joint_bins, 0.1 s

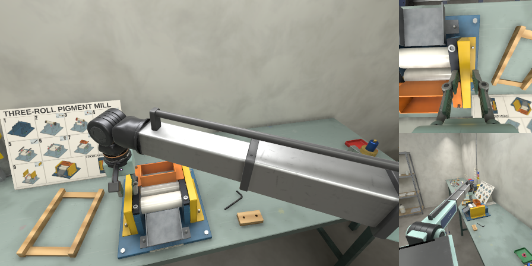R joints 33 91 205 205 0 -91 -123, 780 -469 141, -1 0 -100, 100 1 -1, 30. Torso joints 715. Base. Camera 666 -21 648, -19 -79 -58, -98 22 1

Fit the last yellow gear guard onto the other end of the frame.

128 131 128 128 128 125 128 79 128 128 128 128
